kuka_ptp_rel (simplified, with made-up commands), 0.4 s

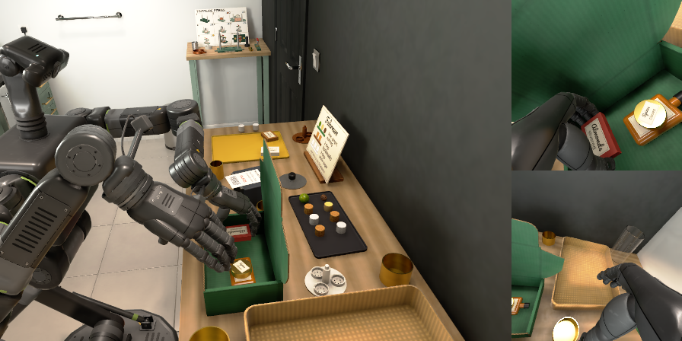R joints 107 69 -57 94 -98 98 -138, 474 -409 314, 7 23 -97, 96 -28 0, 96, tips 15 -12 123, 21 106 124, 4 106 125, -13 107 122, -28 104 102. L joints 99 0 -91 84 58 -90 91, 518 -101 78, 0 0 -100, -99 -12 0, 67, tips 15 -5 124, 21 -87 126, 4 -86 125, -13 -87 121, -28 -83 109. Torso joints 252. Base. Camera 577 -878 731, -1 86 -51, 100 -1 -3

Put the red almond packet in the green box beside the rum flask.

R: PTP_REL {A1 0.16, A2 -0.04, A3 0.07, A4 -0.05, A5 0.02, A6 0.16, A7 -0.01}
L: PTP_REL {A1 -3.42, A2 -0.31, A3 -3.94, A4 -0.06, A5 -3.13, A6 3.28, A7 2.80}
L: GRIP(52.1)
SET_torso({t1 -0.8})
